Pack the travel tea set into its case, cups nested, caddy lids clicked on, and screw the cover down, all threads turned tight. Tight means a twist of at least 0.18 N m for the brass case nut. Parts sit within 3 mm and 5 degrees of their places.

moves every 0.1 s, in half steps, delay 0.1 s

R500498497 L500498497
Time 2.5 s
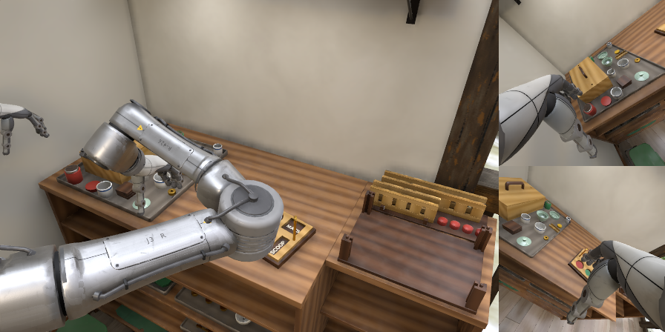C536 R439656438500600500550500586104t509490633i525612635m507613635r489613631e496611365 L329654503500600500450500414104t509510633i525388635m506387635r489387631e260658441

B502499500
B509497500
B518493500
B527489500
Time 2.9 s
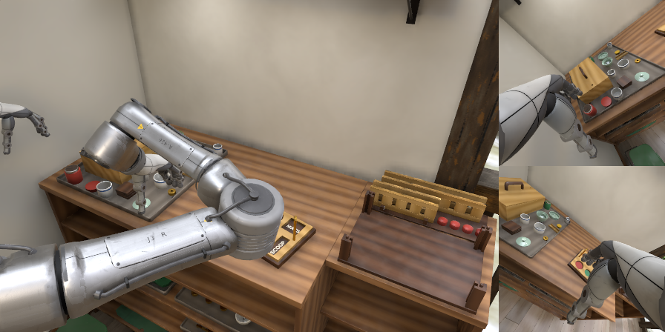C536 R440655439500600500550500586104t509490633i525612635m507613635r489613631e497611366 L330653504500600500450500414104t509510633i525388635m506387635r489387631e261658442

B535486500
B542484500
B547482500
B551480500
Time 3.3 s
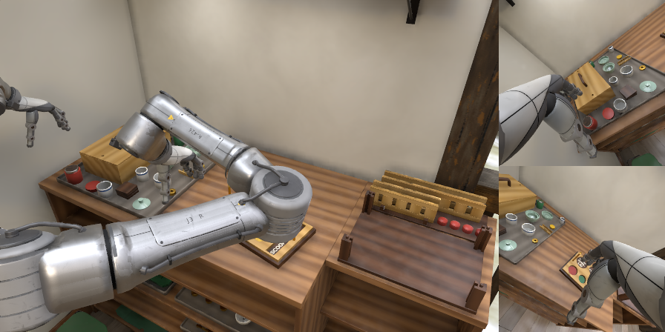C536 R454656450500600500550500586104t509490633i525612635m507613635r489613631e509611375 L344654515500600500450500414104t509510633i525388635m506387635r489387631e273658452

B553479500
B555479500
B554479500
B552480500
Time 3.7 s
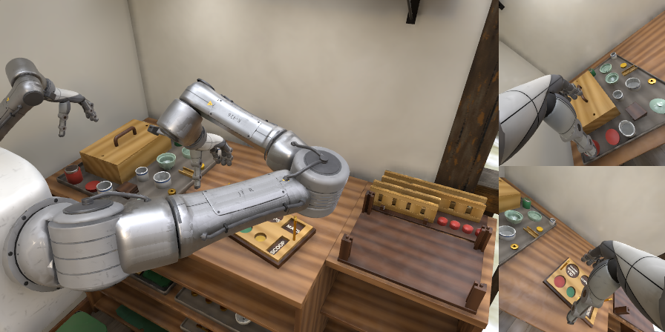C536 R472656465500600500550500586104t509490633i525612635m507613635r489613631e527611389 L363654530500600500450500414104t509510633i525388635m506387635r489387631e291658466

B547481500
B542483500
B535486500
B528490500
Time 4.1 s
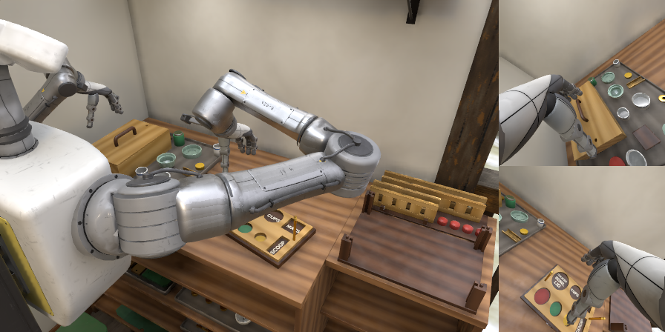C536 R489656478500600500550500586104t509490633i525612635m507613635r489613631e544611403 L379654543500600500450500414104t509510633i525388635m506387635r489387631e308658479

B519493500
B510496500
hold
hold
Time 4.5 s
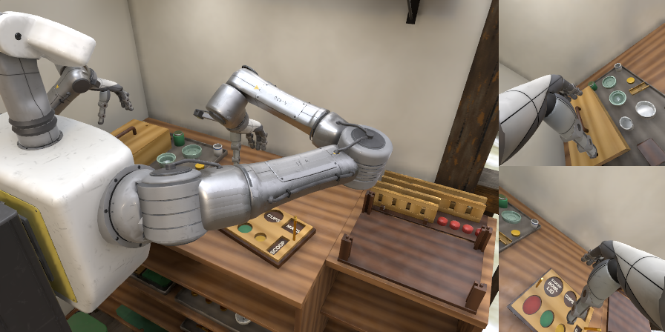C536 R494656483500600500550500586104t509490633i525612635m507613635r489613631e552611409 L385654548500600500450500414104t509510633i525388635m506387635r489387631e315658485

hold
hold
hold
hold
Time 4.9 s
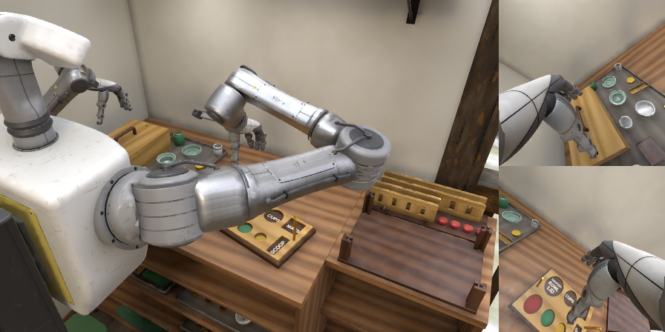C536 R494656482500600500550500586104t509490633i525612635m507613635r489613631e552611409 L384654547500600500450500414104t509510633i525388635m506387635r489387631e315658485

L501496496
hold
hold
hold
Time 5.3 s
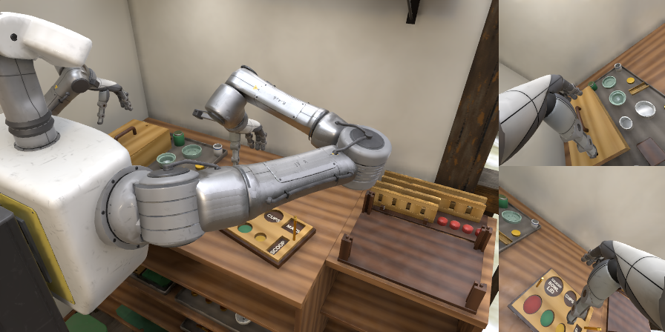C536 R494656482500600500550500586104t509490633i525612635m507613635r489613631e552611409 L384654547500600500450500414104t509510633i525388635m506387635r489387631e315658486

R501500499
R500508497e500510500 L500506497e503508503
R500520497e500524500 L500520497e503522503
R500534497e500538500 L501534496e503538503
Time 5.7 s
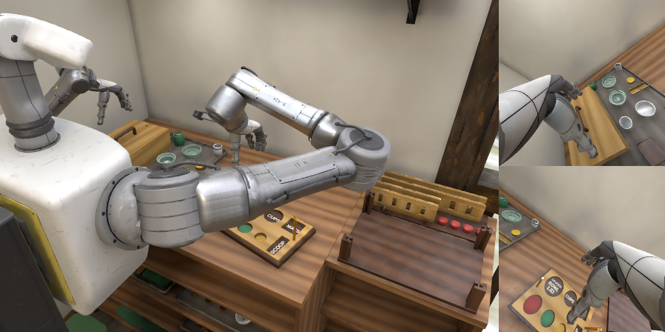C536 R494657483500600500550500586104t509490633i525612635m507613635r489613631e552612409 L384655547500600500450500414104t509510633i525388635m506387635r489387631e315658485

R500546497e500548500 L503546497e503546500
R501554496e499552499 L501552499e503550497
R501550496e500548500 L500548497e501546499
R500544497e500546500 L500544497e501544501
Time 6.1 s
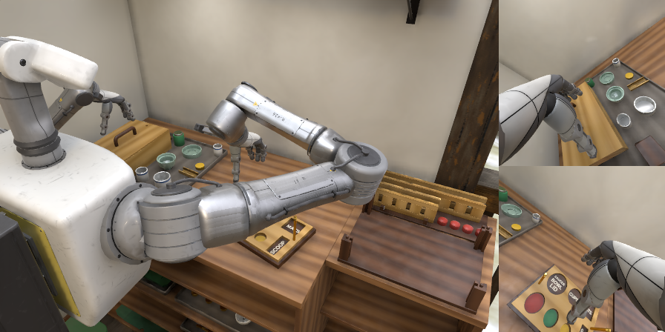C536 R494668483500600500550500586104t509490633i525612635m507613635r489613631e552621409 L385665547500600500450500414104t509510633i525388635m506387635r489387631e315667485

R500540497e500546500 L500540497e503542503
R500540497e500544500 L500538497e503542503
R500542497e500544500 L500538497e503542503
R500540497e500544500 L500538497e503542503
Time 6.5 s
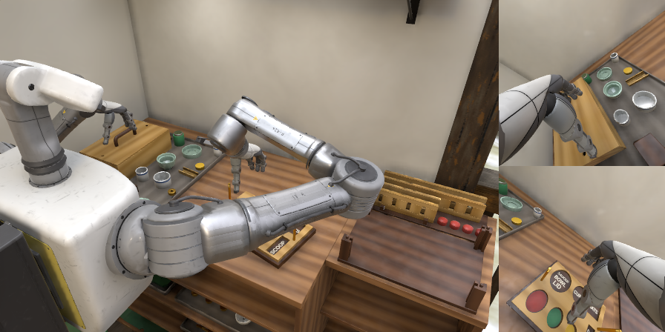C536 R494677483500600500550500586104t509490633i525612635m507613635r489613631e552630409 L384674547500600500450500414104t509510633i525388635m506387635r489387631e315677485

R501540496e500544500 L500540497e503542503
R501538496e500542500 L501538496e503542503
R501534499e500540500 L501532496e504538507
R501520499e500530503 L500518497e504528510
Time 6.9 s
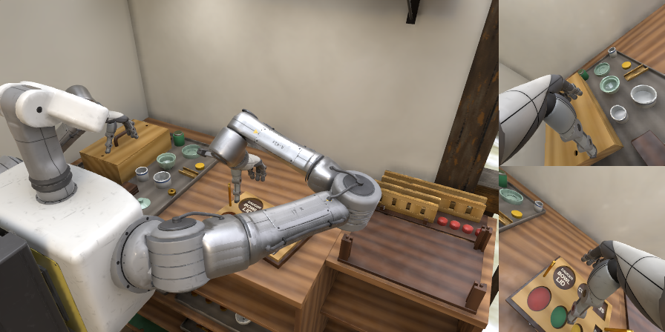C536 R494685482500600500550500586104t509490633i525612635m507613635r489613631e552639409 L385683547500600500450500414104t509510633i525388635m506387635r489387631e315685485

hold
R500498497
hold
hold
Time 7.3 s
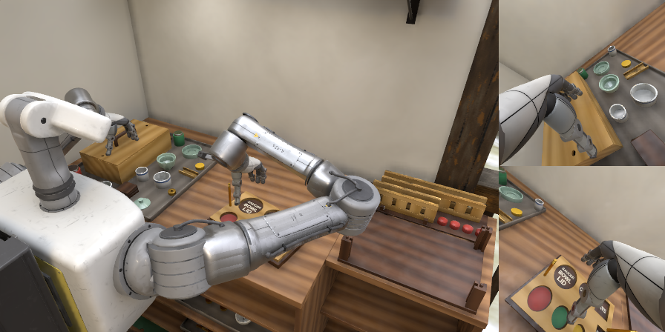C536 R494687482500600500550500586104t509490633i525612635m507613635r489613631e552642409 L384685547500600500450500414104t509510633i525388635m506387635r489387631e315689486

L501500499
hold
Lr500505501
Lr499529498
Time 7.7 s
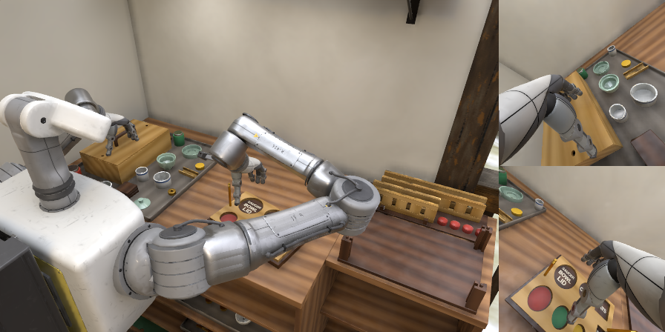C536 R494687483500600500550500586104t509490633i525612635m507613635r489613631e552642409 L384685547500600500450500414104t509510633i525388635m506387635r489387631e315689486

Li501500500r499563474
Lr501561447
Lr505534447
Lr502506470
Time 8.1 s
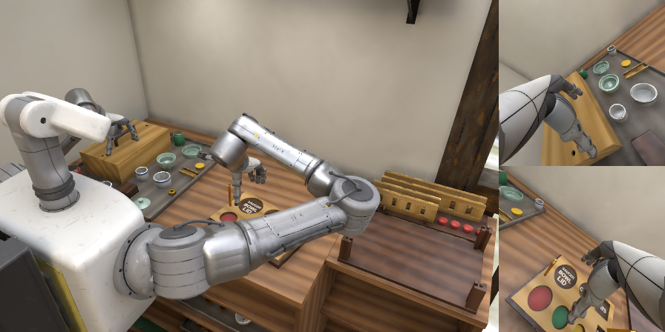C536 R494687483500600500550500586104t509490633i525612635m507613635r489613631e552642409 L384685547500600500450500414104t509510633i526388635m506387635r490455593e315689486

Lr499501491
Lr500501495
Le493490502
Le468462502
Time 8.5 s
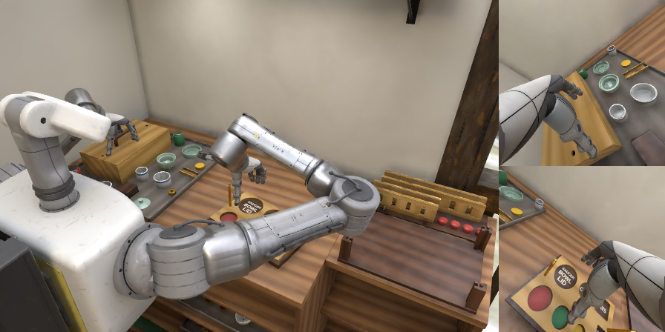C536 R494687483500600500550500586104t509490633i525612635m507613635r489613631e552642409 L384685547500600500450500414104t509510633i526388635m506387635r489457573e315689486

Le443434501
Le436420500
Le442414500
Le448410500
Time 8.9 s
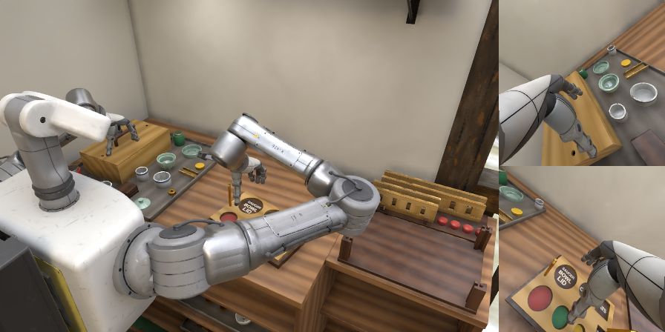C536 R494687482500600500550500586104t509490633i525612635m507613635r489613631e552642409 L384685547499600500450499414104t509510633i526388635m506387635r489457571e306677486

Le456410500
Le469416501
Le483448500
hold
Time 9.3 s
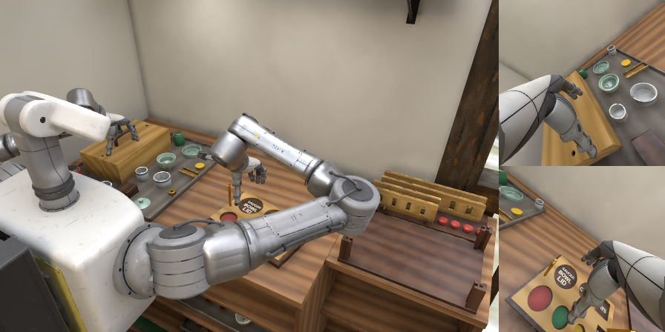C536 R494687483500600500550500586104t509490633i525612635m507613635r489613631e552642409 L384685547499600500450499414104t509510633i526388635m506387635r489457571e296659485

hold
hold
R503486494t500502501i500498501m500498500r500498500 L503488497t501496501i500503501m500502500
R510476487t501505501i500495501m500494500r500495500 L506480494500504500500t501493501i500506501m500506500
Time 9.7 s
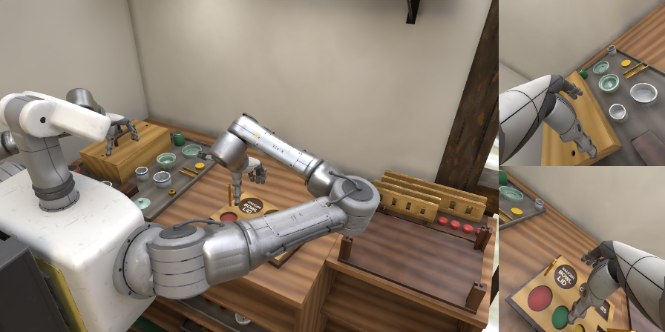C536 R494687483500600500550500586104t509490633i525612635m507613635r489613631e552642409 L384685547500600500450500414104t509510633i526388635m506387635r489457571e295657485

R530476465500498500500t501508500i500492500m500491500r500491500 L518486490500512500500t502490500i500509500m500509500
R551482441t502510500i500492499m500490500r500490500 L532500484501522499500t502490500i500510500m500510500
R569484425500498500500t502510500m500490500r500489500 L545510476501530499500t501492500i500509499m500510500
R576486418500498500500t501506500i500495499m500495500r500495500 L550514473501534499500t500490501i500504501r500500499
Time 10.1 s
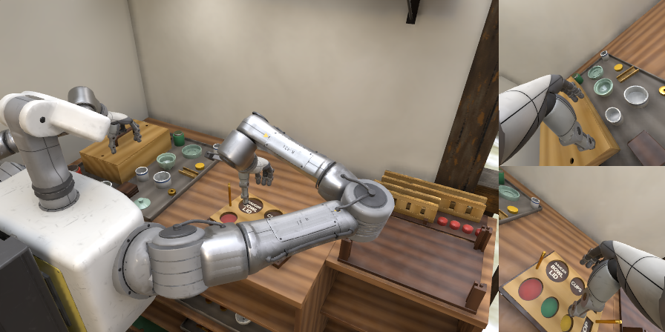C536 R501683474500600500549500587085t510501634i525601636m506602635r489602631e556639400 L389684545500600500440500420083t511498634i526399636m506398635r489457571e296656487

R577486416500496500500t501505500i500495500m500495500r500495500 L552518475501534499500t500499500i500499500m500501500r500499500
R576486418t501504500i500494500m500495500r500496500 L553520476501534499500t500500499i500501500m500501500
R576486418499496501500t500510500i500494501m500496500 L553520476500536500500t500490500i499507500m500507500r500500499
R576486418t500501500i500499500m500499500r500499500 L550518476500536500500t500501500i500499500m500501500r500501500
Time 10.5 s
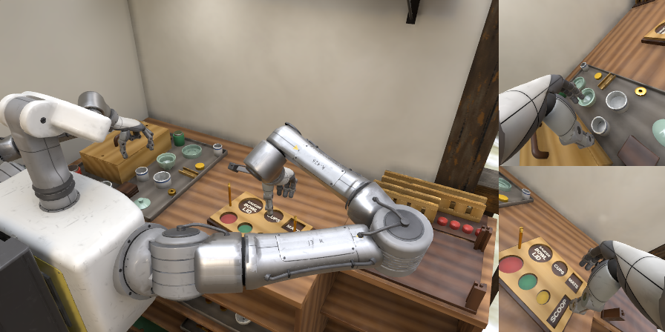C536 R517680457500600500547499588071t511507634i525595635m506595635r489596631e563632372 L400688540501600501422501437076t511494634i526402636m506402635r489456571e301660490

R577484416500498500500t500499500i500499500m500499500r500499500 L550518476501536499500t500502500i500500499m501500500
R574486416500498500500i500501500 L550518476500534497500i500499499r500500501
R574486416500496500500 L550520476500534497500m500499500
R576486418 L549520478501534499500
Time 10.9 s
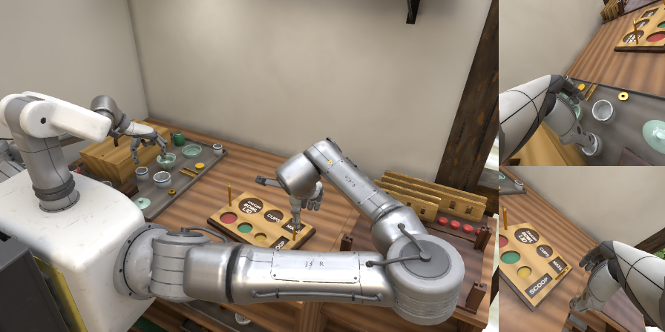C536 R533677440500600500545500589069t512508634i525594636m506594635r489594631e560620342 L411692536501600501409501459074t511494634i525404635m507404635r489457571e307664494

R576486418500498500500 L541528481501528499500
R576486418499496501500 L529536487499520499500
R569486422 L513534493499512499500
R562488432500498500500 L503528497
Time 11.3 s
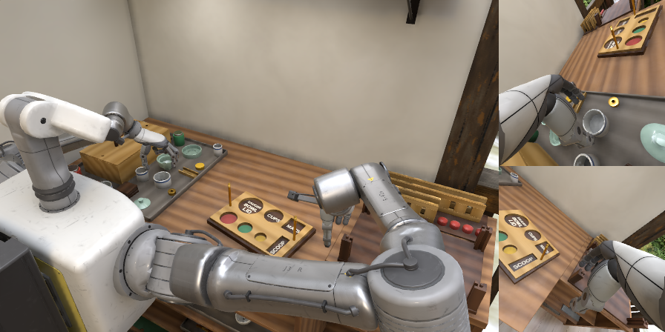C536 R549674423500600500542500591070t512508634i525594636m506594635r489594631e545601319 L419699532502600500403502477074t511494634i525404635m507404635r489457572e313668497

R540502455 L499516499
R521516475
hold
R500504497
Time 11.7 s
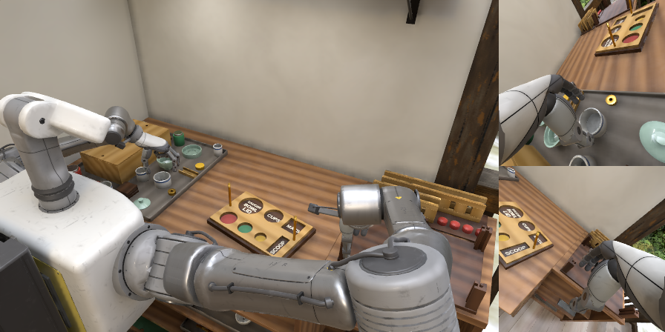C536 R557676415500600500542500591070t512508634i525594636m506594635r489594631e537593312 L419702532502600500403502478074t511494634i525404635m507404635r489457572e314670496

hold
hold
R499498499
hold
L499498499
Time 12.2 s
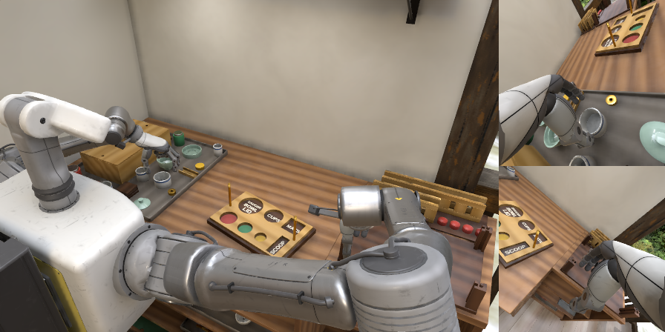C536 R557676415500600500542500591070t512508634i525594636m506594635r489594631e537593312 L419702532502600500403502478074t511494634i525404635m507404635r489457572e314670496

L497496497
hold
hold
hold
L497508500
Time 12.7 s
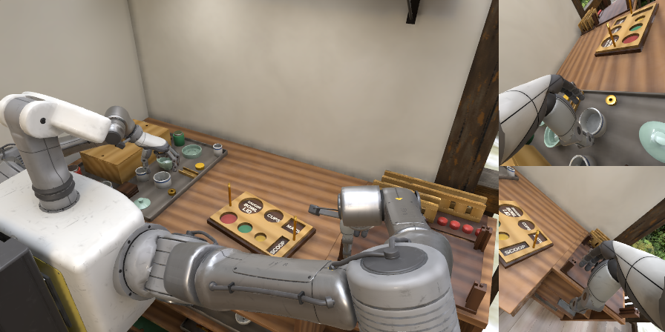C536 R557676415500600500542500591070t512508634i525594636m506594635r489594631e537593312 L419701532502600500403502478074t511494634i525404635m507404635r489457572e314670496

L496518502
L496530499
L497536500
L499534499
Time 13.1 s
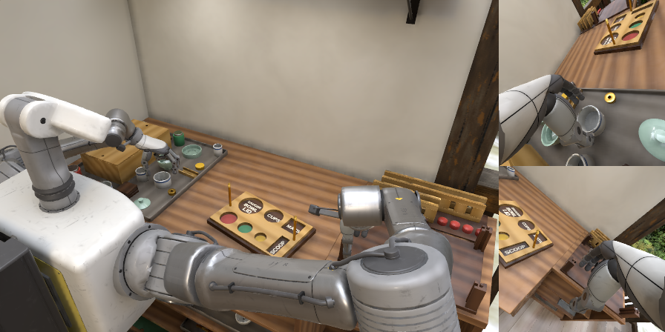C536 R557676415500600500542500591070t512508634i525594636m506594635r489594631e537593312 L419705532502600500403502478074t511494634i525404635m507404635r489457572e313672495

L499526499
L499512499
L499502499
hold
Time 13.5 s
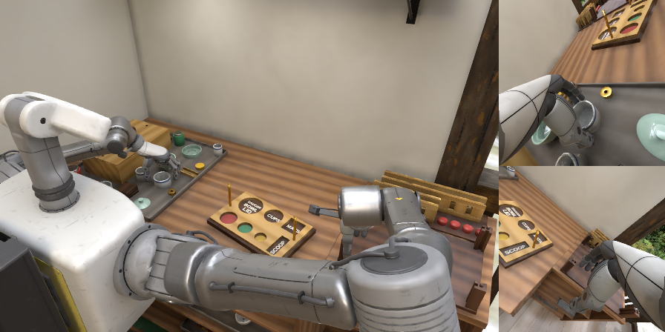C536 R557676415500600500542500591070t512508634i525594636m506594635r489594631e537593312 L419711532502600500403502478074t511494634i525404635m507404635r489457572e313675494

hold
Lt501497500i500505500m500503500
Lt501495500i500506500m500505500
Li500506500m500505500
Lt501495500i500506500m500505500
Lt501496500i500505500m500505500
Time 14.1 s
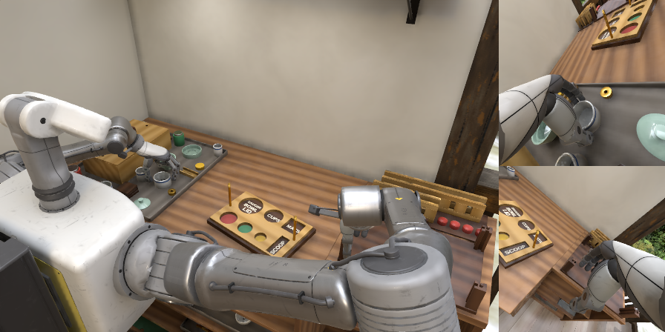C536 R557676415500600500542500591070t512508634i525594636m506594635r489594631e537593312 L419711532502600500403502478065t512490634i525410635m507408635r489457572e313675494

Lt501496500i500505500m500505500
Lt501496500i500505500m500505500
Lt500501500i500501500m500505500
Lt500501500i500499500m500505500
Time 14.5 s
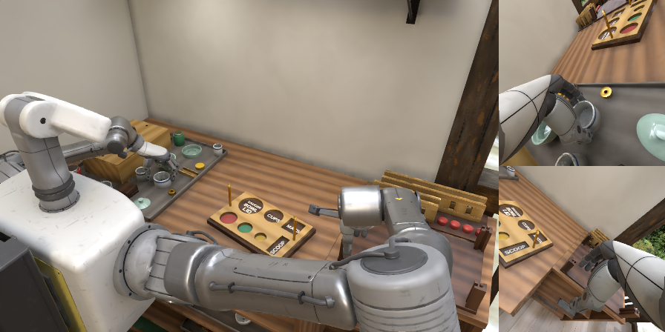C536 R557676415500600500542500591070t512508634i525594636m506594635r489594631e537593312 L419711532502600500403502478056t512487634i525415635m506415635r489457572e313675494

Lt500496500i500501500m500501500
Lt501487499i500505500m500503499r500500497
Lt501481498i500508499m500505498
L499492499t501482498i499508499m500508498r500500497
L499480499t501482498i499510499m500510498r500500497
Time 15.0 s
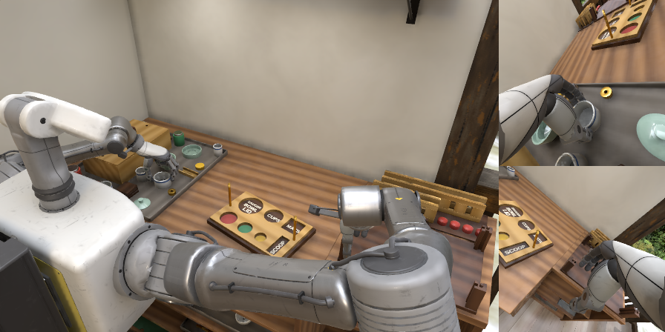C536 R557676415500600500542500591070t512508634i525594636m506594635r489594631e537593312 L419711532502600500403502478053t513485634i526416635m507415635r489457569e313675494

L499458499t501482498r500500497
L501436499t501482498r500500497
L514416491500496500500t501481497r500499497
L531406482500494500500t501481497r500499497
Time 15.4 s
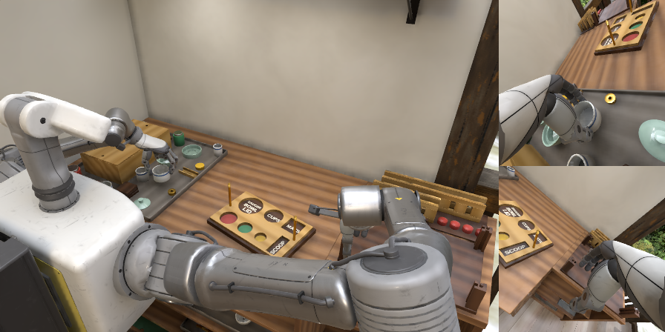C536 R557676415500600500542500591070t512508634i525594636m506594635r489594631e537593312 L419701532502600500403502477053t513485634i526417635m507416635r489457565e313671495

L550412471500492500500t501481497r500499497
L570432462500490500500t501482497r500499497
L585454454500488500500t501482498
L595470450500488500500t501482498r500499498
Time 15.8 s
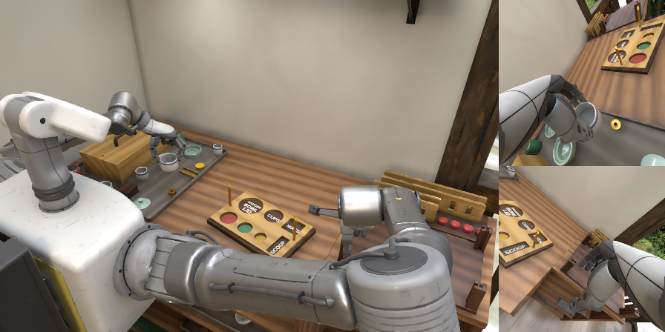C536 R557676415500600500542500591070t512508634i525594636m506594635r489594631e537593312 L431685526502600501404502471052t513485634i526417635m506416635r489455561e322665503

L596478448500486500500t501482498r500498499
L595482447501486499500t501481497
L595482447501486499500t501481497
L596482445500486497500t501481497
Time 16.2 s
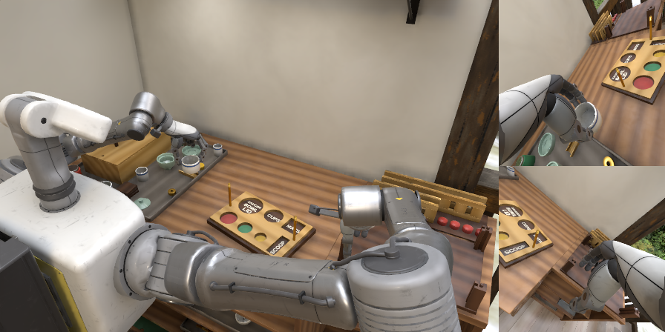C536 R557676415500600500542501591070t512508634i525594636m506594635r489594631e537593312 L451681515501600501408502461052t513485634i526417635m506416635r489453560e344668510

L598482447499486499500t501482497
L596484448500486500500t501482497
L595484450501486499500t501482497
L594482448501486499500t501482497
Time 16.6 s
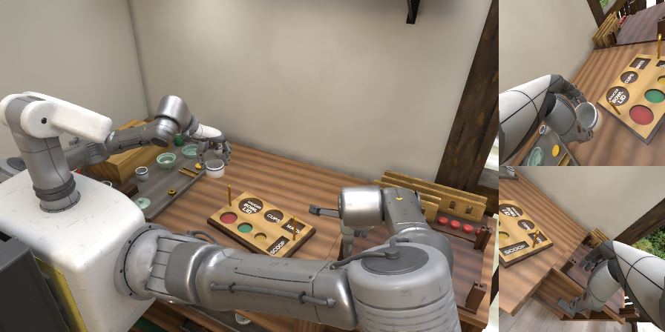C536 R557676415500600500542501591070t512508634i525594636m506594635r489594631e537593312 L472678504501600501412501452052t513485634i526417635m506416635r489453560e370668513

L594482448501486499500t501482497
L595484447501486499500t501482497
L594490448500486497500t501482498
L594500448500486497500t501482498
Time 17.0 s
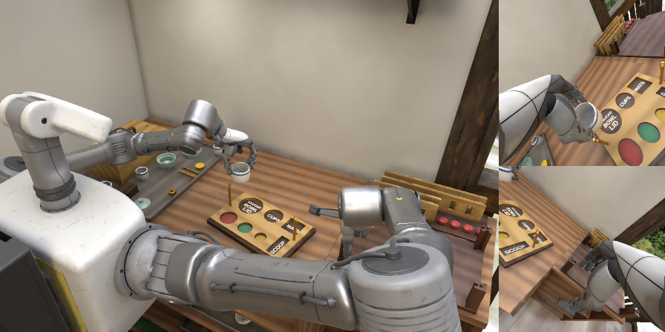C536 R557676415500600500542500591070t512508634i525594636m506594635r489594631e537593312 L493675493501600501418502443052t513485634i526417635m506416635r489453560e394665509

L588518451501486499500t501482497
L580540457501488499500t501481497
L563564466500492500500t501482497e546500472
L542584476499494499500t501482497e522510483
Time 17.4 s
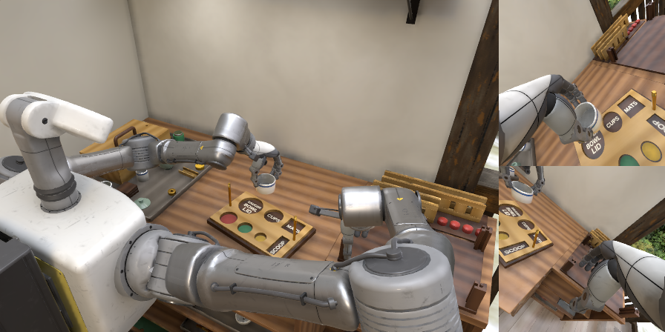C536 R557676415500600500542500591070t512508634i525594636m506594635r489594631e537593312 L512681484501600501424502435052t513485634i526417635m506416635r489453560e414664500

L522590488500496497500t501482497e504530484
L508588494t501482497e495544485
L500572500t501482497
L497548500t501482497
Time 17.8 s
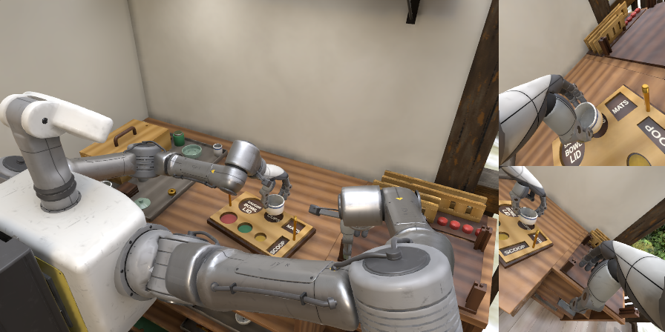C536 R557676415500600500542500591070t512508634i525594636m506594635r489594631e537593312 L517699481501600502425502434052t513485634i526417635m506416635r489453560e416668497

L496526499t501482498m501508498
Lt501482498
Lt501482497
Lt501481497
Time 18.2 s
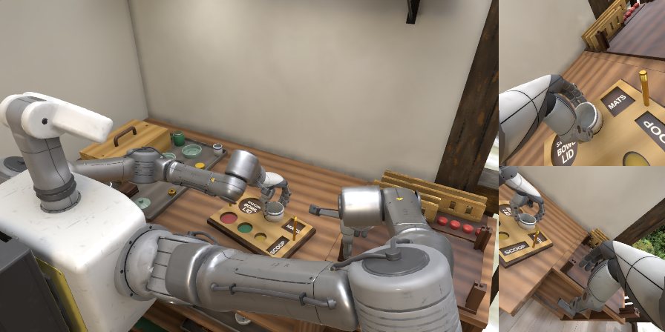C536 R557676415500600500542500591070t512508634i525594636m506594635r489594631e537593312 L516704481502600501425502434052t513485634i526417635m507416635r489453560e415672496

Lt501481497
Lt502482497i498510498
Lt502482497
L497496500t502482498
Lt502481498
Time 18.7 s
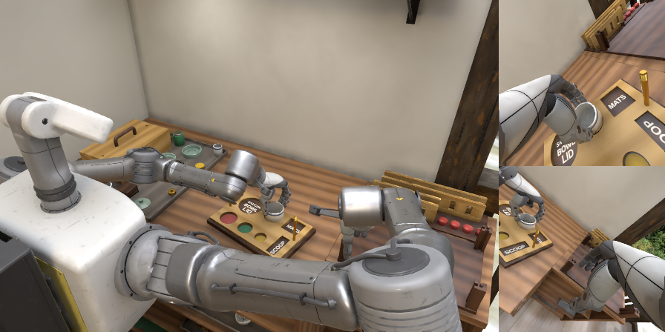C536 R557676415500600500542500591070t512508634i525594636m506594635r489594631e537593312 L516704481502600501425502434052t513485634i526417635m507416635r489453560e415672496

Lt502481498
Lt502481498i498509499
Lt502481498
L497498500t502481498
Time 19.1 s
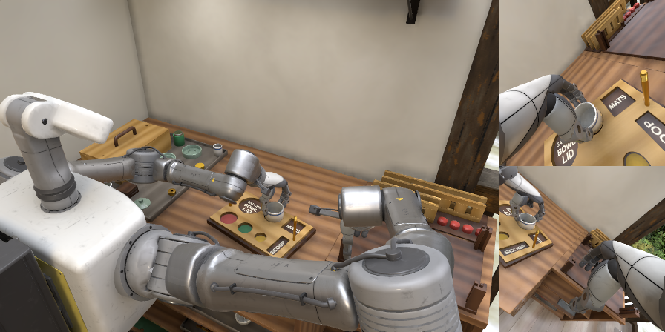C536 R557676415500600500542500591070t512508634i525594636m506594635r489594631e537593312 L516704481502600501425502434052t513485634i526417635m507416635r489453560e415672496

L497500497t502481497
L498504496t502481497
L498506496
L499508499
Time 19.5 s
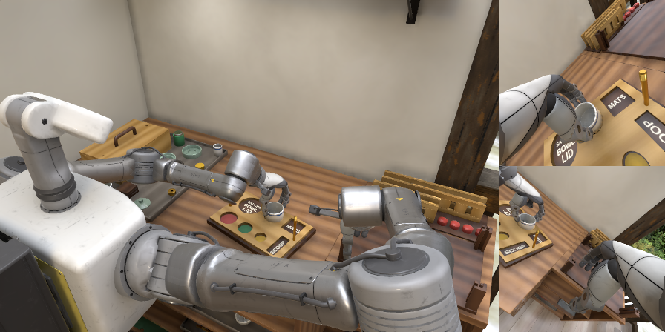C536 R557676415500600500542500591070t512508634i525594636m506594635r489594631e537593312 L516704481502600501425502434052t513485634i526417635m507416635r489453560e415673496

L499510499
L499510499
L497510497
L497512497
